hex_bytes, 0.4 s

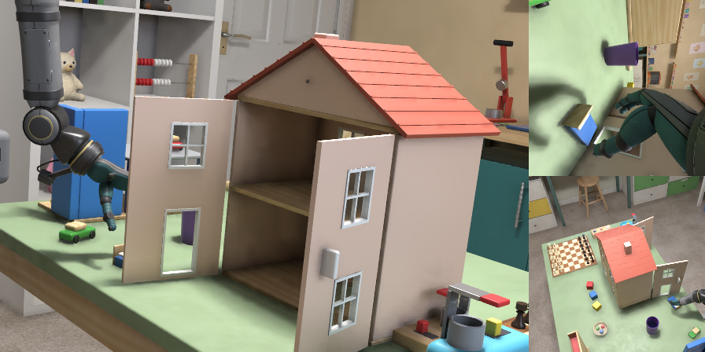R -190 347 1293, 43 79 -44, 76 -5 65, 68, tips 13 -1 105, 18 80 105, 3 80 105. Camera 1085, 2 19 98, 100 -10 0

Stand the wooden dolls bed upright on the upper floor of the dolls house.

8508038757B77B8736279800800800800800800800800800
